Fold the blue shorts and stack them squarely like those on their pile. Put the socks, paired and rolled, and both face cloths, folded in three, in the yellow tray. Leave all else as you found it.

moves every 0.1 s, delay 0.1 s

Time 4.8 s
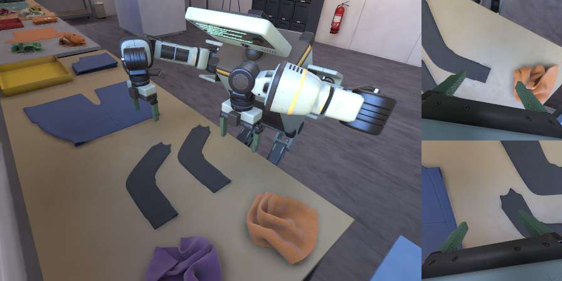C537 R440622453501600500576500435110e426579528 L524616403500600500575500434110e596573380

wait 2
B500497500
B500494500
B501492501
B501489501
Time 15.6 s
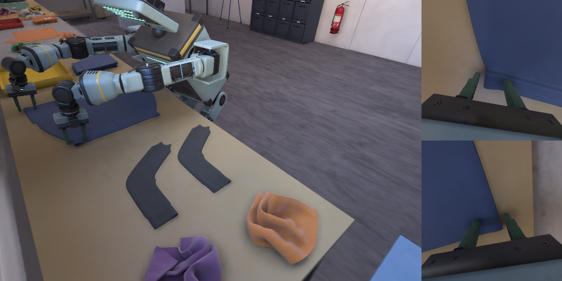C537 R273652511489599491423486438052e323596580 L362653449489599492577514562052e442593474

hold
R501503501500500500494 L501502501500500500493
R502503502500500500487 L502503502500500500487
R502503502 L503503502
R502502502500501501494 L503503501499500500493
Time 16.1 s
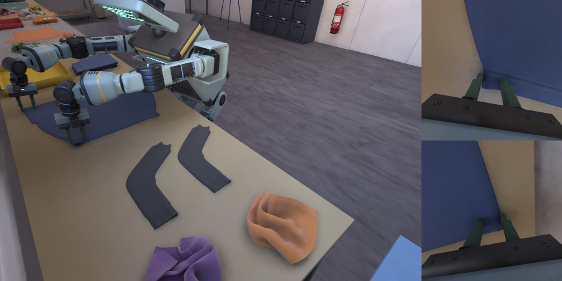C537 R274653512490599491423486438038e323596581 L363653450489599492577513562039e443593474

R503502502 L503503502
R502502502500500500493 L502503502500500500493
R502502503 L503503502
R502502503500500500493 L503503502500500500494
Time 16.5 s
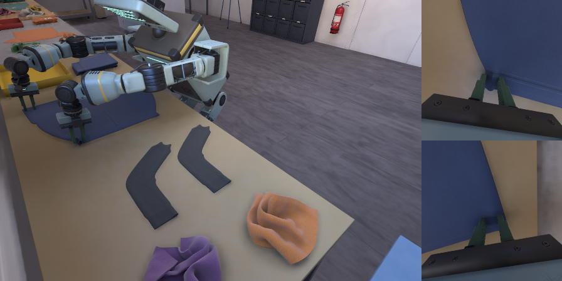C537 R275653513489599491423486438025e322596583 L364654451489599491577514562025e445592472

R503502503 L503503502
R502502502500500500494 L503503502500500500493
R502502502 L503504502
R502502503500500500494 L503504501500500500494
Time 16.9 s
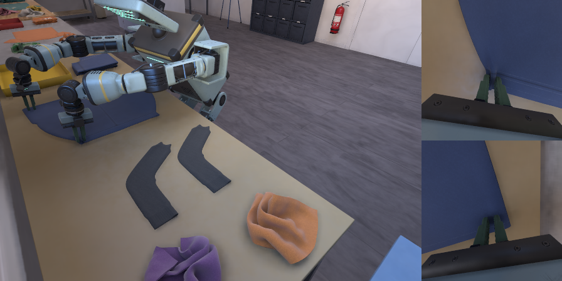C537 R276653514489599491423486438012e321596586 L366654452489599491577514562013e447592471

R503502503500500500488 L503504502500500499494
R502502502 L503504502500500499495
R501501501
hold
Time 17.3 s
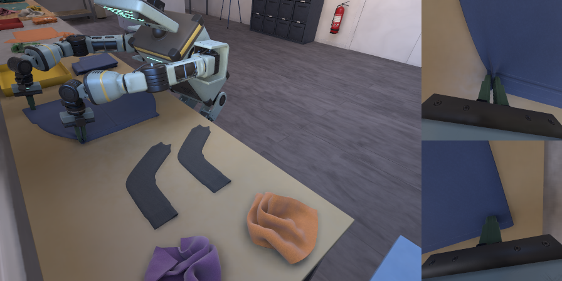C537 R277653515489599491423486438000e320596588 L366654453489599491577514562008e448591470

L501504500
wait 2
R499496500501500499515
R498491499503500497530
R498490498503500496500
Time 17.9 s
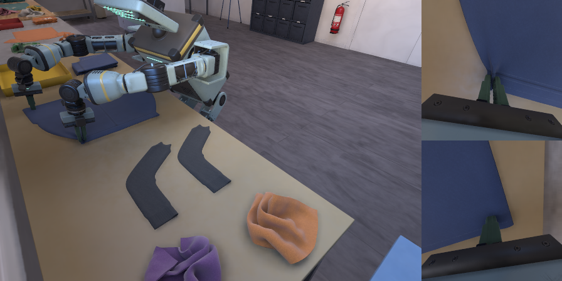C537 R278653515489599491423486438000e320596588 L367654453489599491577514562008e448591469

R498494497503500496518
R497499498503500497500 L501504500
R498503497503500497505
R498504498503500496500
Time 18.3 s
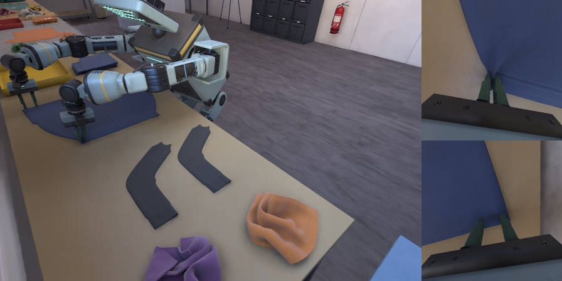C537 R277650514495600496422493438035e323595580 L367654453489599491577514562008e448591469

R498505498503500497500
R499506499502500498500
R500506500
R500504500
